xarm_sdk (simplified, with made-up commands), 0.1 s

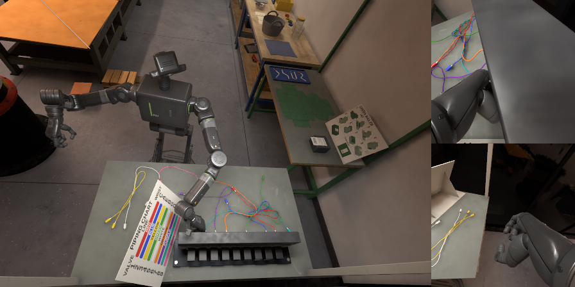R 372 -371 1163, 6 35 -93, 99 -17 0, 14, tips 18 26 106, 17 68 108, 6 44 74, -10 40 66, -22 40 59. L 642 313 895, 38 -15 -91, 21 -95 24, 8, tips 18 -29 106, 18 -61 108, 7 -45 63, -10 -43 56, -22 -42 51. Base. Camera 847 277 2057, -58 5 -81, -12 98 15
right.set_servo_cartesian([371.9, -371.1, 1163.0, -180.0, -21.0, 80.2])
right.set_gripper_position(128)
right.move_thumb(17.6, 26.2, 106.3)
right.move_index(17.5, 67.8, 107.5)
right.move_middle(6.3, 43.6, 74.1)
right.move_ring(-9.9, 40.1, 66.0)
right.move_little(-21.6, 39.6, 59.5)
left.set_servo_cartesian([642.1, 313.2, 895.3, 165.5, -19.1, 17.2])
left.set_gripper_position(75)
left.move_thumb(18.3, -29.2, 106.4)
left.move_index(18.2, -60.6, 108.3)
left.move_middle(6.7, -44.7, 62.7)
left.move_ring(-10.3, -43.1, 56.1)
left.move_little(-22.1, -41.7, 50.8)
base.move(0.0, 0.0, 0.0)

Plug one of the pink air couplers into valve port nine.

right.set_servo_cartesian([371.8, -371.1, 1163.1, -180.0, -21.0, 80.3])
right.set_gripper_position(130)
right.move_thumb(17.2, 26.4, 106.8)
right.move_index(17.2, 67.5, 107.7)
right.move_middle(6.3, 43.9, 74.1)
right.move_ring(-10.0, 40.0, 66.0)
right.move_little(-21.3, 40.0, 58.7)
left.set_servo_cartesian([635.0, 314.6, 909.1, 165.6, -19.0, 16.7])
left.set_gripper_position(151)
left.move_thumb(17.3, -24.2, 106.4)
left.move_index(17.4, -67.7, 107.3)
left.move_middle(6.8, -44.7, 69.7)
left.move_ring(-10.3, -42.1, 60.1)
left.move_little(-22.1, -40.7, 54.8)
base.move(0.1, 0.0, 0.0)
